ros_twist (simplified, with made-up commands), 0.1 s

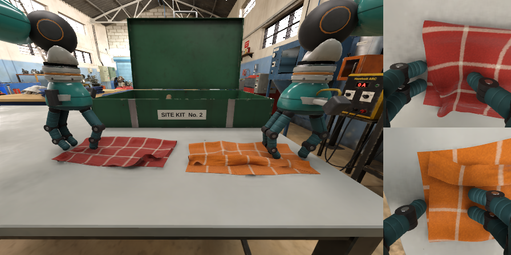R 460 -220 17, 0 2 -100, 5 100 2, 46, tips 0 -32 146, 12 31 147, -12 31 147. L 497 279 18, -1 4 -100, -6 -100 -4, 45, tips 0 31 145, 12 -31 147, -12 -31 146. Base. Head 0 20. Camera 186 0 172, 94 0 -34, 0 -100 0

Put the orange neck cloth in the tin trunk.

right_twist: {linear: {x: 0.000, y: 0.000, z: 0.000}, angular: {x: 0.00, y: 0.00, z: 0.00}}
right_gripper: {position: 0.047}
right_thumb: {thumb_x: 0.000, thumb_y: 0.000, thumb_z: 0.000}
right_index: {index_x: 0.000, index_y: 0.000, index_z: 0.000}
right_middle: {middle_x: 0.000, middle_y: 0.000, middle_z: 0.000}
left_twist: {linear: {x: 0.000, y: 0.000, z: 0.000}, angular: {x: 0.00, y: 0.00, z: 0.00}}
left_gripper: {position: 0.046}
left_thumb: {thumb_x: 0.000, thumb_y: 0.000, thumb_z: 0.000}
left_index: {index_x: 0.000, index_y: 0.000, index_z: 0.000}
left_middle: {middle_x: 0.000, middle_y: 0.000, middle_z: 0.000}
cmd_vel: {linear: {x: 0.000, y: 0.000}, angular: {z: 0.00}}
head: {pan: 0.00, tilt: 0.00}
